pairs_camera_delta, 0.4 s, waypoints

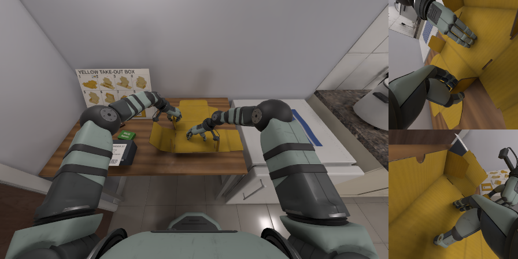R 14 55 747, -3 63 78, -99 -11 5, 81, tips 13 -7 103, 18 88 105, 3 90 105, -11 90 102. L -121 -57 781, -16 45 88, -98 2 -19, 21, tips 13 -23 103, 17 -55 105, 4 -57 105, -11 -59 102. Base. Head 0 52. Camera 633, 0 -62 -78

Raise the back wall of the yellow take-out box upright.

R: position x=+3 y=+10 z=+9 rotation rx=-1.1 ry=+1.0 rz=-1.1 grip=-13 thumb thumb_x=-4 thumb_y=+2 thumb_z=+0 index index_x=+0 index_y=+1 index_z=-1 middle middle_x=+1 middle_y=-6 middle_z=+2 ring ring_x=+0 ring_y=+0 ring_z=+0 | L: position x=+0 y=+0 z=+2 rotation rx=-0.1 ry=+0.0 rz=+0.0 grip=-7 thumb thumb_x=+0 thumb_y=-3 thumb_z=+1 index index_x=+0 index_y=+5 index_z=+1 middle middle_x=+0 middle_y=+7 middle_z=+1 ring ring_x=+0 ring_y=+10 ring_z=+0 | base forward=+0 left=+0 turn_left=+0.0 | head pan=-0.1 tilt=-0.2
